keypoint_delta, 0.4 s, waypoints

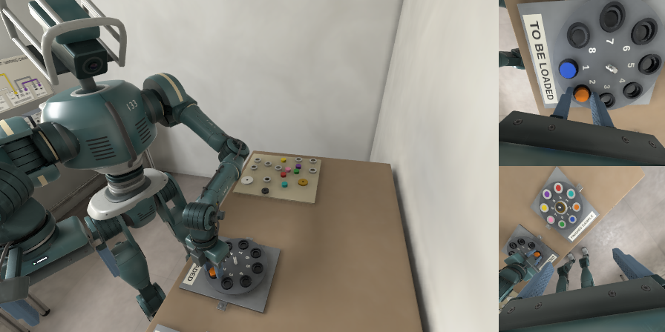R -318 377 229, 0 100 0, -78 0 -62, 110. L -155 631 426, 0 100 0, 82 0 -57, 33. Base. Camera 1542, -5 56 82, 100 9 0

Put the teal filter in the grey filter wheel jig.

R500500500 L500493500496500502504501497 B500500500
